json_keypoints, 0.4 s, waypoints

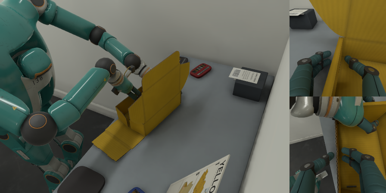R 482 64 56, 23 40 -89, 86 -51 0, 18, tips 0 -17 145, 12 17 146, -12 17 146. L 650 111 29, 81 -29 -51, -36 -93 -4, 33, tips 0 26 146, 12 -24 147, -12 -25 147. Base. Camera 741 -689 759, -20 72 -67, 98 20 -8
{"right": {"points": [453.8, 16.3, 162.6, 465.6, 73.4, 56.1, 498.0, 54.3, 56.0], "thumb": [0.0, -17.3, 144.8], "index": [11.5, 17.2, 146.4], "middle": [-11.5, 17.5, 146.3]}, "left": {"points": [552.8, 145.5, 89.7, 640.5, 85.7, 27.6, 659.6, 135.6, 29.6], "thumb": [0.0, 25.8, 145.9], "index": [11.5, -24.4, 146.5], "middle": [-11.5, -25.0, 146.6]}, "base": [0.0, 0.0, 0.000]}

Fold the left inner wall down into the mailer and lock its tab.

{"right": {"points": [456.7, 21.0, 150.6, 469.2, 77.8, 44.1, 501.0, 58.9, 44.1], "thumb": [0.0, -16.6, 145.9], "index": [11.5, 16.4, 146.3], "middle": [-11.5, 15.3, 146.5]}, "left": {"points": [551.8, 145.1, 87.7, 640.4, 85.5, 26.8, 659.2, 135.4, 28.7], "thumb": [0.0, 25.5, 145.8], "index": [11.5, -24.5, 146.5], "middle": [-11.5, -24.6, 146.5]}, "base": [0.6, 0.6, 0.000]}
